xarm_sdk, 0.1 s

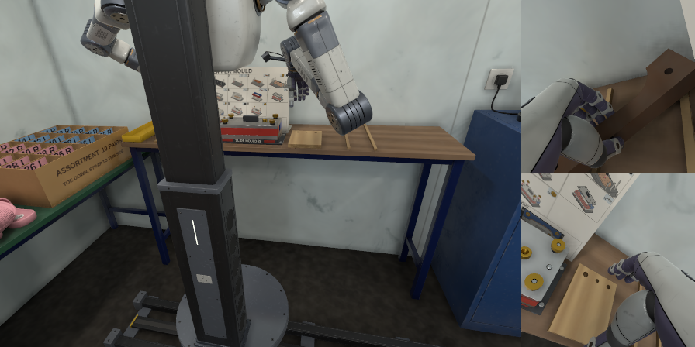R 396 -203 1005, 0 0 -100, 100 -8 0, 96, tips 15 -12 123, 21 104 125, 4 106 125, -12 107 122, -28 104 102. L 566 370 888, 8 6 -99, -87 -49 -10, 22, tips 16 -29 124, 22 -66 126, 4 -66 125, -12 -65 122, -28 -62 110. Base. Camera -680 -310 1234, 87 21 -45, 21 -98 -5
right.set_servo_cartesian([395.6, -203.0, 1004.6, -179.8, 0.0, 85.2])
right.set_gripper_position(850)
right.move_thumb(14.8, -11.9, 122.9)
right.move_index(20.9, 103.9, 124.8)
right.move_middle(3.9, 105.9, 125.5)
right.move_ring(-12.3, 107.0, 121.8)
right.move_little(-28.2, 104.3, 102.2)
left.set_servo_cartesian([565.7, 370.0, 887.7, -174.1, 0.9, -60.4])
left.set_gripper_position(194)
left.move_thumb(16.5, -28.8, 124.2)
left.move_index(21.8, -65.6, 125.8)
left.move_middle(4.3, -65.6, 124.9)
left.move_ring(-12.4, -65.1, 121.9)
left.move_little(-27.9, -61.7, 109.6)
base.move(0.0, 0.0, 0.0)

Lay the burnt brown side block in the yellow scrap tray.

right.set_servo_cartesian([394.7, -203.3, 1004.6, -179.9, 0.0, 85.2])
right.move_thumb(14.9, -11.1, 123.3)
right.move_index(20.9, 105.0, 124.3)
right.move_middle(3.9, 106.1, 125.4)
right.move_ring(-12.2, 106.4, 121.8)
right.move_little(-27.6, 104.8, 101.7)
left.set_servo_cartesian([552.3, 374.8, 908.7, -174.0, 1.0, -60.4])
left.set_gripper_position(60)
left.move_thumb(17.7, -58.4, 112.8)
left.move_index(20.6, -47.1, 119.5)
left.move_middle(3.9, -57.7, 121.9)
left.move_ring(-12.0, -60.2, 120.3)
left.move_little(-27.9, -61.6, 109.6)
base.move(0.0, -0.1, 0.0)
